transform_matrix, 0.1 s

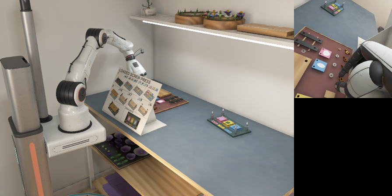R 630 310 104, 12 6 -99, -4 -100 -6, 3, tips 21 48 177, 22 83 179, 9 62 106, -14 57 94, -30 55 84. Base. Camera -299 -1318 799, 47 79 -38, 86 -52 -1
matrix: 0.992 -0.040 0.123 0.630 -0.047 -0.997 0.060 0.310 0.121 -0.065 -0.991 0.104; gripper: 0.003; thumb: 0.021 0.048 0.177; index: 0.022 0.083 0.179; middle: 0.009 0.062 0.106; ring: -0.014 0.057 0.094; little: -0.030 0.055 0.084
base: 0.000 0.000 0.000

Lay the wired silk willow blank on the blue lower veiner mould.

matrix: 0.993 -0.025 0.114 0.612 -0.033 -0.997 0.070 0.361 0.112 -0.073 -0.991 0.104; thumb: 0.022 0.049 0.177; index: 0.023 0.083 0.179; ring: -0.014 0.058 0.093
